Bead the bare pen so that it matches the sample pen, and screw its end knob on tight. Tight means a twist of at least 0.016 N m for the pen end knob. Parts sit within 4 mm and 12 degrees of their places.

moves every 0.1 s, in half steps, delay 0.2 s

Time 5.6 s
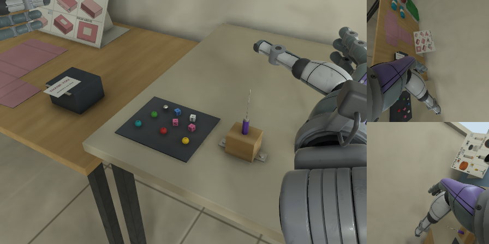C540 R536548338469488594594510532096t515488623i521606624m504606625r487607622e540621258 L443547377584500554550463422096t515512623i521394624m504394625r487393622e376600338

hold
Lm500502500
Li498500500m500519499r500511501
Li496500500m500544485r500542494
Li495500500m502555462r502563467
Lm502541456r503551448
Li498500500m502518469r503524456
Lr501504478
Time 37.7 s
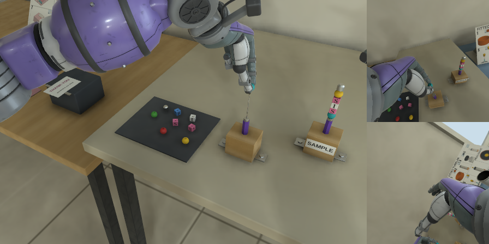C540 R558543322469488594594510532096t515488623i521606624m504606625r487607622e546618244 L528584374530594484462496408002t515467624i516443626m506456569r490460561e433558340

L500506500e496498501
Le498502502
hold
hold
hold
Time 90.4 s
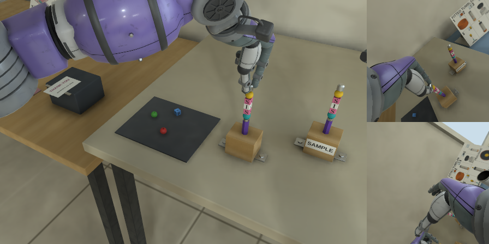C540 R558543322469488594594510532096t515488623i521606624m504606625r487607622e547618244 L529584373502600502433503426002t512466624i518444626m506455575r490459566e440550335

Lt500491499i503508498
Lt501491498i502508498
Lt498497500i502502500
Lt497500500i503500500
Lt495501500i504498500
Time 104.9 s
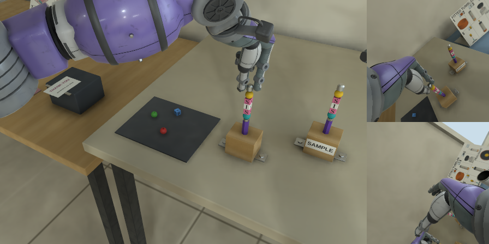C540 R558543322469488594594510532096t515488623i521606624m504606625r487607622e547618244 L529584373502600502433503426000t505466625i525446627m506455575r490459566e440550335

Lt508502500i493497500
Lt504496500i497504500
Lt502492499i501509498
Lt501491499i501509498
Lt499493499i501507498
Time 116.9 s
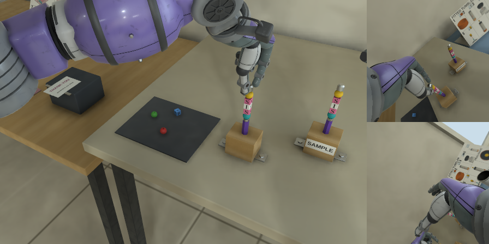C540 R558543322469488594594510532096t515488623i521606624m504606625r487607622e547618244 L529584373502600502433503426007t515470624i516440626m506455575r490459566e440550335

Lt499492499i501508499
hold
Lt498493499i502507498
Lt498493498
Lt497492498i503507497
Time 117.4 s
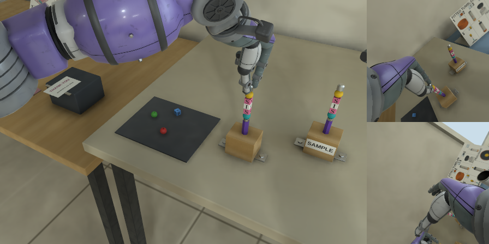C540 R558543322469488594594510532096t515488623i521606624m504606625r487607622e547618244 L529584373502600502433503426002t514467625i517444627m506455575r490459566e440550335

Lt497491498i503508498
Li503508498
Lt499491499i502508498
Lt500491499i501508498
Lt497498500i502501500
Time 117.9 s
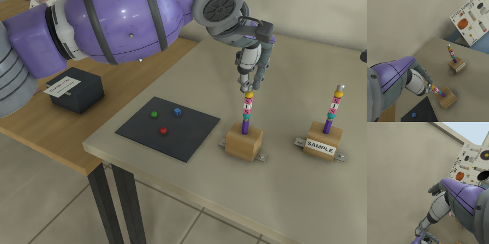C540 R558543322469488594594510532096t515488623i521606624m504606625r487607622e547618244 L529584373502600502433503426000t509464625i522447626m506455575r490459566e440550335

Lt495500500i504498500
Lt496502500i505497500
Lt499503499i502494500
Lt505506499i496491500
Lt510506500i492490500
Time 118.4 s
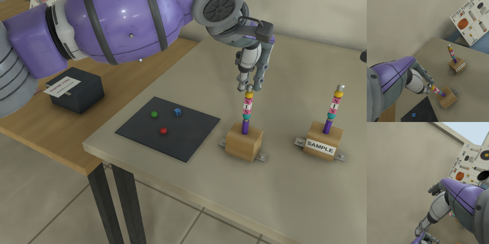C540 R558543322469488594594510532096t515488623i521606624m504606625r487607622e547618244 L529584373502600502433503426000t503465625i526449626m506455575r490459566e440550335

Lt511505500i490493499
Lt508500500i494498500
Lt504495499i498505499
Lt501491499i501509499
Lt499491499i501509499
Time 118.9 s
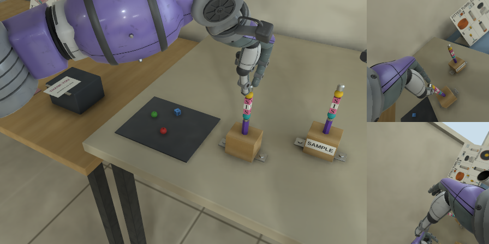C540 R558543322469488594594510532096t515488623i521606624m504606625r487607622e547618244 L529584373502600502433503426006t516469624i516441626m506455575r490459566e440550335

hold
Lt498493499i501507498
Lt498493498i503507497
Lt497492498
Li504508498
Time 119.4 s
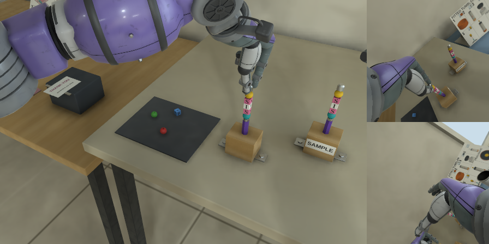C540 R558543322469488594594510532096t515488623i521606624m504606625r487607622e547618244 L529584373502600502433503426002t514466625i516444626m506455575r490459566e440550335

Lt497491498i503508498
Lt498491499
Lt499491499i501508498
Lt497497500i502501500
Lt497500499i504499500
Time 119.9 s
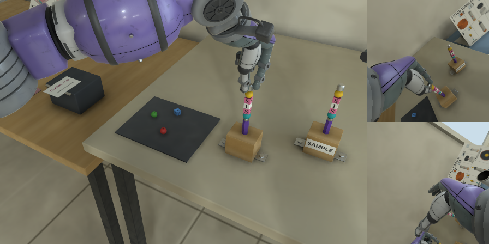C540 R558543322469488594594510532096t515488623i521606624m504606625r487607622e547618244 L529584373502600502433503426000t508464625i522448626m506455575r490459566e440550335

Lt495501499i505497500
Lt497502499i503496500
Lt502505500i498494500
Lt508507500i492494500
Lt512506500i490495500
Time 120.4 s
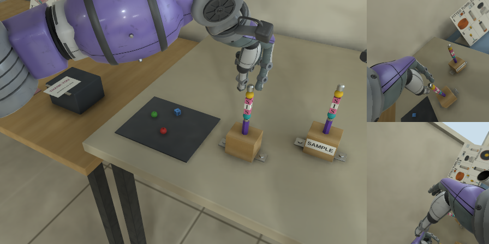C540 R558543322469488594594510532096t515488623i521606624m504606625r487607622e547618244 L529584373502600502433503426001t504465624i526444626m506455575r490459566e440550335

Lt509502500i492499500
Lt505497500i496503500
Lt502492499i500508499
Lt501490499i501509499
Lt499493499i501508499
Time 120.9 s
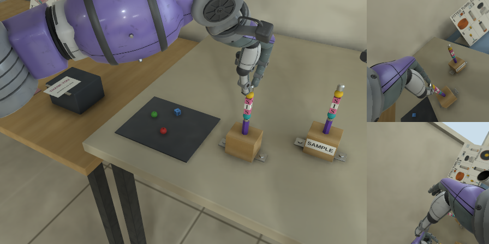C540 R558543322469488594594510532096t515488623i521606624m504606625r487607622e547618244 L529584373502600502433503426004t515468624i516442626m506455575r490459566e440550335

Li501507498
Lt498493498i502508497
Lt498492498i503507497
Lt498492498i504508498
Lt498491498i504508498
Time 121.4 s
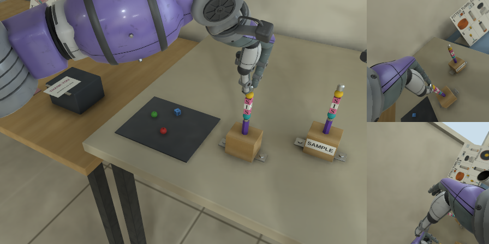C540 R558543322469488594594510532096t515488623i521606624m504606625r487607622e547618244 L529584373502600502433503426002t513466625i517444626m506455575r490459566e440550335

Lt498491499i503509498
Lt499491499
Li500508498
Lt498499500i502501500
Lt496501500i505499500
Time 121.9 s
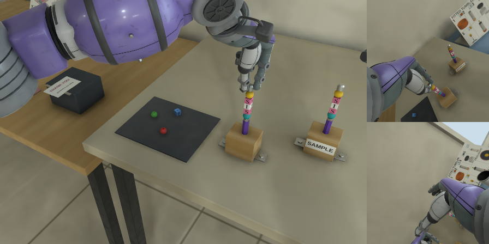C540 R558543322469488594594510532096t515488623i521606624m504606625r487607622e547618244 L529584373502600502433503426000t507463625i523447626m506455575r490459566e440550335

Lt496502500i504497500
Lt500504500i500495500
Lt506506500i494493500
Lt511506500i490494500
Lt511504500i491496500
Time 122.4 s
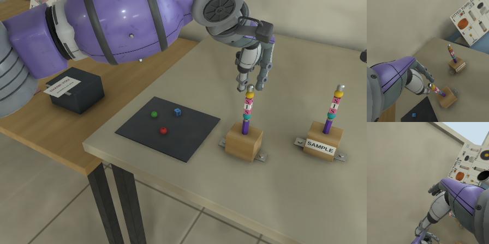C540 R558543322469488594594510532096t515488623i521606624m504606625r487607622e547618244 L529584373502600502433503426003t506467625i525443626m506455575r490459566e440550335

Lt507499499i495502499
Lt503494499i499506499
Lt501491499i501510499
Lt499492499i501508499
Lt498493499
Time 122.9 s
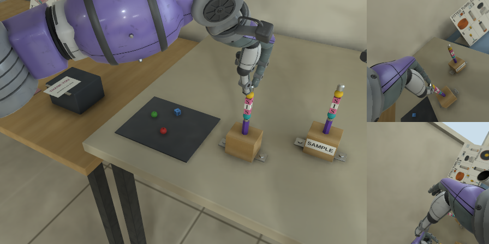C540 R558543322469488594594510532096t515488623i521606624m504606625r487607622e547618244 L529584373502600502433503426003t516467624i516443626m506455575r490459566e440550335

Lt498493498
Lt497493498i502507498
Lt497492498i503508498
Li504508498
Lt498491499i503508498
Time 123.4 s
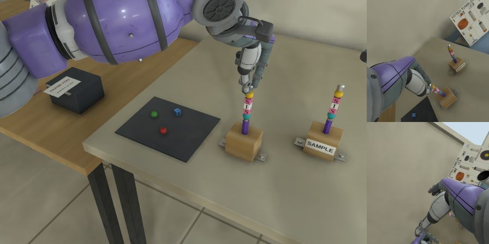C540 R558543322469488594594510532096t515488623i521606624m504606625r487607622e547618244 L529584373502600502433503426001t512466625i518444627m506455575r490459566e440550335

Lt499491499i502508498
Lt500491499i501508498
Lt497498500i502502500
Lt496500500i504499500
Lt496501500i505497500
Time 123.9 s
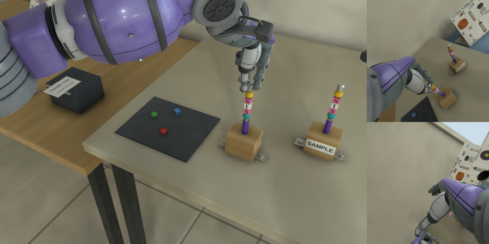C540 R558543322469488594594510532096t515488623i521606624m504606625r487607622e547618244 L529584373502600502433503426000t507463625i523448626m506455575r490459566e440550335

Lt498502499i502495500
Lt504505499i498491500
Lt509507499i492490500
Lt511506500i490493499
Lt508501500i493498500
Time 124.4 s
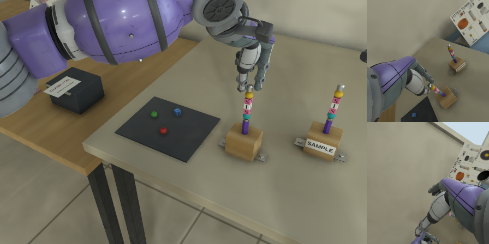C540 R558543322469488594594510532096t515488623i521606624m504606625r487607622e547618244 L529584373502600502433503426004t508468624i523443626m506455575r490459566e440550335

Lt504496500i497504500
Lt502491499i501508499
Lt501491499i501509499
Lt499493499
Li501507498
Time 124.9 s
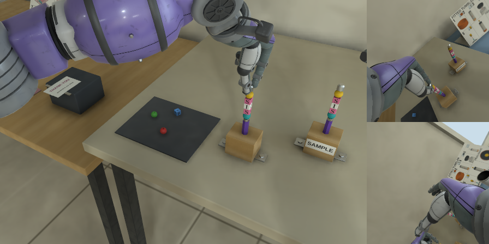C540 R558543322469488594594510532096t515488623i521606624m504606625r487607622e547618244 L529584373502600502433503426002t516466624i516443626m506455575r490459566e440550335

Lt498493498i503507497
L500502500t497492498i503507497
Li504507498
Lt498491498i503508498
Lt499491499
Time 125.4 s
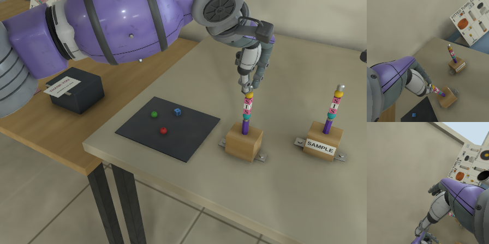C540 R558543322469488594594510532096t515488623i521606624m504606625r487607622e547618244 L529584373502600502433503426001t511466624i519444626m506455575r490459566e440550335

Lt499491499i501508498
hold
Lt496499500i503500500
Lt495501500i505498500
Lt496502500i504496500
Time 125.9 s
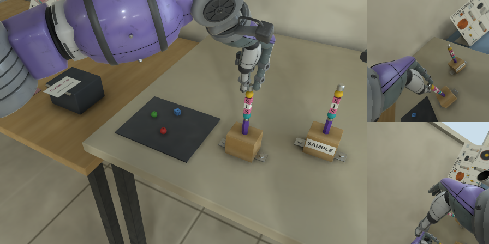C540 R558543322469488594594510532096t515488623i521606624m504606625r487607622e547618244 L529584373502600502433503426000t506463625i523448626m506455575r490459566e440550335

Lt501504499i499495500
Lt507506500i493494500
Lt512506500i490494500
Lt510503500i491498500
Lt506499500i496502500
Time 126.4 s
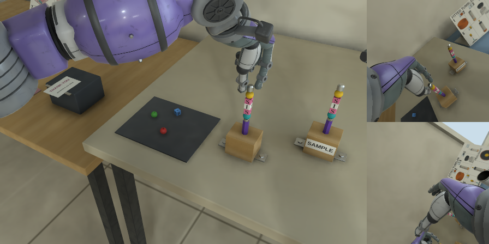C540 R558543322469488594594510532096t515488623i521606624m504606625r487607622e547618244 L529585373502600502433503426006t510469625i520440626m506455575r490459566e440550335

Lt502494499i499507499
Lt501491499i501509499
Lt499492498i501508498
hold
Lt498493498i502507498
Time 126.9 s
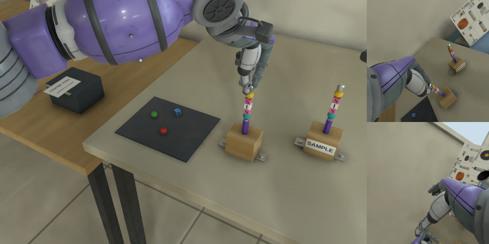C540 R558543322469488594594510532096t515488623i521606624m504606625r487607622e547618244 L529584373502600502433503426002t516467625i516443626m506455575r490459566e440550335

Lt498493498i503507498
Lt497492498i503508498
Lt497491499i503508498
Li503508498
Lt499490499i503509498
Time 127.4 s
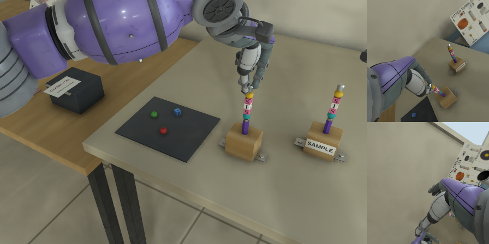C540 R558543322469488594594510532096t515488623i521606624m504606625r487607622e547618244 L529584373502600502433503426001t511466625i519445626m506455575r490459566e440550335

Lt499491498
Lt496498499i502500500
Lt494501499i504496500
Lt494502500i505495501
Lt498503500i502494500
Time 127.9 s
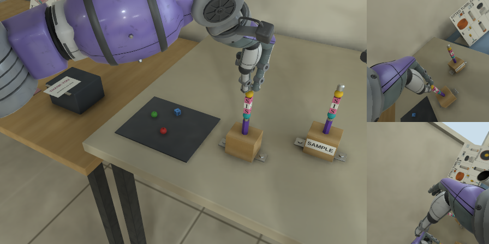C540 R558543322469488594594510532096t515488623i521606624m504606625r487607622e547618244 L529584373502600502433503426000t506464625i524449626m506455575r490459566e440550335

Lt505506500i496494500
Lt510506500i490494500
Lt511505500i490495500
Lt508500500i494500500
Lt504495499i498505499
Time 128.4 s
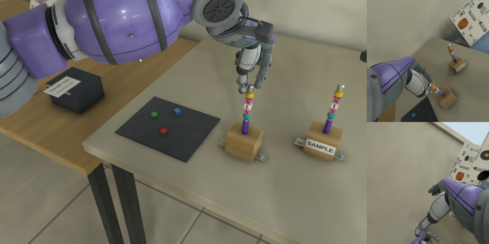C540 R558543322469488594594510532096t515488623i521606624m504606625r487607622e547618244 L529585373502600502433503426008t512470625i518440626m506455575r490459566e440550335

Lt501491499i500509499
Lt499492499i501509499
Lt498493499
Li502507498
Lt498493498
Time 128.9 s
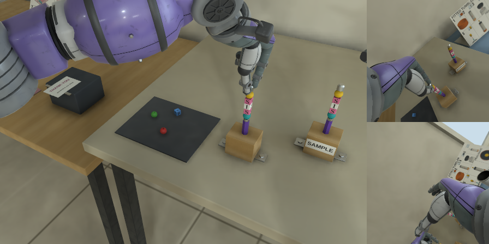C540 R558543322469488594594510532096t515488623i521606624m504606625r487607622e547618244 L529584373502600502433503426002t515466625i516444627m506455575r490459566e440550335

Lt497492498i503507498
Li503508498
Lt497491498i504508498
Lt497491499i503509498
Lt498491499
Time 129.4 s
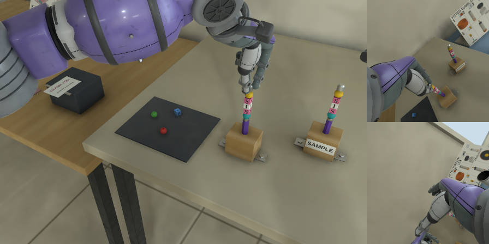C540 R558543322469488594594510532096t515488623i521606624m504606625r487607622e547618244 L529584373502600502433503426000t512465625i520446626m506455575r490459566e440550335

Lt499494499i500504499
Lt497497499i501500500
Lt494501499i504495501
Lt492502499i506493501
Lt495503500i503492501
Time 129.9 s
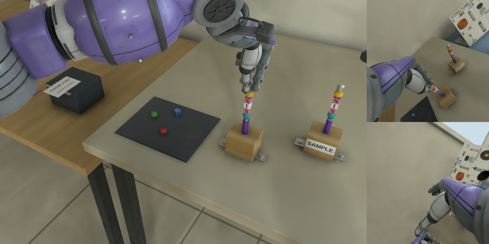C540 R558543322469488594594510532096t515488623i521606624m504606625r487607622e547618244 L529584373502600502433503426000t508463625i523452625m506455575r490459566e440550335

Lt502505500i499490501
Lt508506500i494490500
Lt510505500i491492500
Lt499499500i501501500
Lt500499500i500500501m500501500
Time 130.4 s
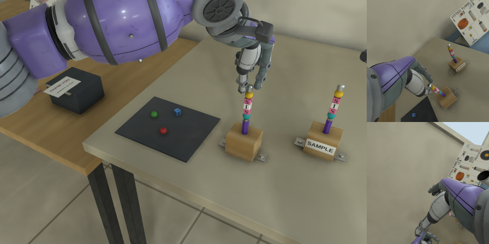C540 R558543322469488594594510532096t515488623i521606624m504606625r487607622e547618244 L529585373502600502433503426007t511469625i520441626m506455575r490459566e440550335

Lt503500500i497497499r500501500
Li494494499
Lt504501500
Li498499500m500501500
Lt501495500i499504500
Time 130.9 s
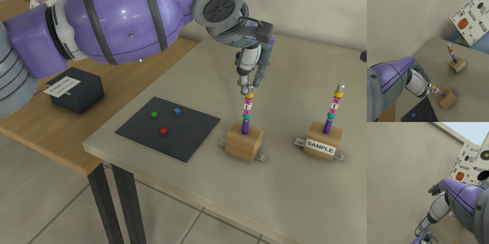C540 R558543322469488594594510532096t515488623i521606624m504606625r487607622e547618244 L529585373502600502433503426008t514469625i516437626m506456575r490460566e440550335

Lt501493500i500506500
Li501507500
Lt500500499i501507500
Lt500496499i500504499m500500499
Lt501491497i501508497m500500498r500500498
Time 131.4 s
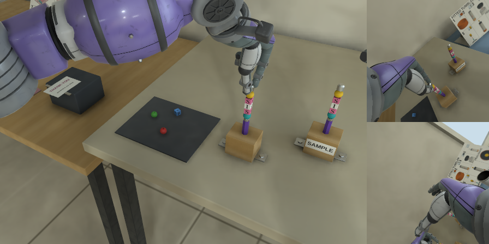C540 R558543322469488594594510532096t515488623i521606624m504606625r487607622e547618244 L529584373502600502433503426002t515466625i516442627m506457575r490460566e440550335

Lt502485495i502510495m500500497r500500497
Lt502485495i502511495m500500497r500500497
Li502511496m500500497r500500497
L500498500500508500500t501491498i501508498m500500497r500500497
L500498500500516500500t500494499i500505499m500500497r500500497
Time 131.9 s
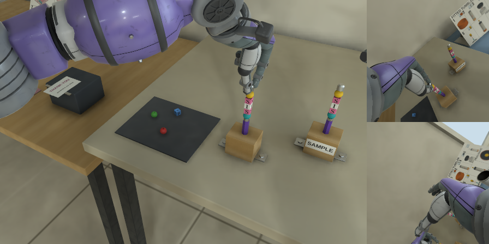C540 R558543322469488594594510532096t515488623i521606624m504606625r487607622e547618244 L529585373502600502433503426000t515464624i516442625m507456571r490460563e440550335

L500500502500522500500m500500497
L500500502500524500500i501506498m500500497r500499498e493500505
L500500500500524500500
L500500500500524500500
L500500500500524500500e493504503
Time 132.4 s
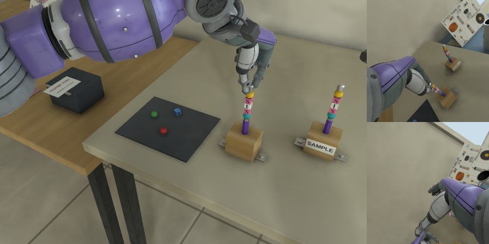C540 R558543322469488594594510532096t515488623i521606624m504606625r487607622e547618244 L529585373502600502421503439001t515465625i516442626m507456567r490459559e438551336

L500500500500524500500t500493498r500499500
L500500500500522500500
Re502500500 L500502500498520500500e502500498
L500500500498512500500t498493498
L500500502500506500500
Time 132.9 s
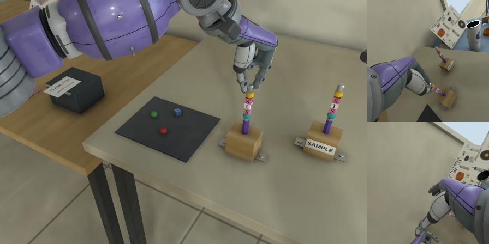C540 R558543322469488594594510532096t515488623i521606624m504606625r487607622e546618244 L529585373502600501410502456001t517465625i516442626m507456566r490458559e438552337

hold
hold
L500500500500510500500
L500500500500520500500
L500500500500528500500
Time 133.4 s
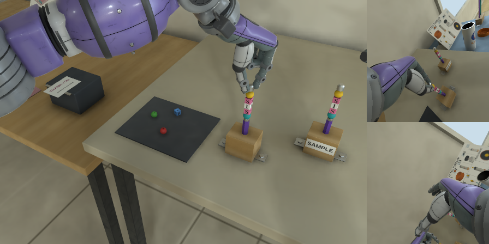C540 R558543322469488594594510532096t515488623i521606624m504606625r487607622e546618244 L529585373502600501408502460001t516465625i516442626m507456566r490458559e438552336

Re502500500 L500500500500528500500e514498490
L502500500500522500500
L502500500500516500500
Lt497493498i501507498
hold
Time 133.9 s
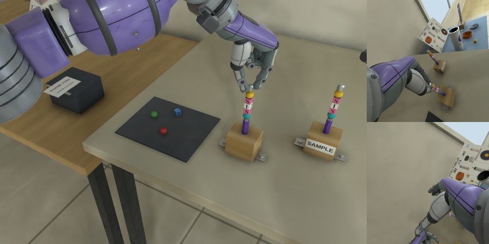C540 R558543322469488594594510532096t515488623i521606624m504606625r487607622e547618244 L529585373502600501402502480001t516465625i516442626m507456566r490458559e442552334

Lt498494498i501506498
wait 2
Lt499497499i500503499
Lt500499500i500499500
Lt500501500
Lt500501500i500498500
Lt500502500i500498500
